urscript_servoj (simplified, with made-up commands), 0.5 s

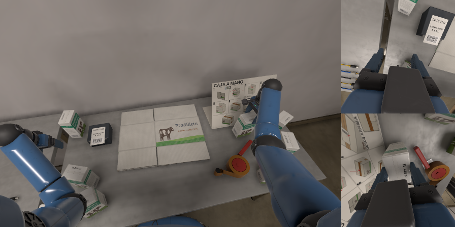R joints 23 45 54 0 -97 52, 641 -447 177, 2 0 -100, -96 -27 -2, 63. L joints 47 18 104 9 -108 -29, 438 549 212, 27 7 -96, 24 -97 0, 78. Torso joints 741. Base. Head 0 52. Camera 108 -2 880, 62 0 -78, 0 -100 0
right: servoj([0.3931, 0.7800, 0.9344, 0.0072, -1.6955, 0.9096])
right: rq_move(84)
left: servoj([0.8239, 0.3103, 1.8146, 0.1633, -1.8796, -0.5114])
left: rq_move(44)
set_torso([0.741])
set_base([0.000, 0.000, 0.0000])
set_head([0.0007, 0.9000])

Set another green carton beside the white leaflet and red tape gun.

right: servoj([0.4089, 0.8671, 0.6672, -0.0022, -1.5382, 0.8878])
right: rq_move(44)
left: servoj([0.8132, 0.3105, 1.8164, 0.1560, -1.8805, -0.5041])
set_base([0.000, 0.000, 0.0001])
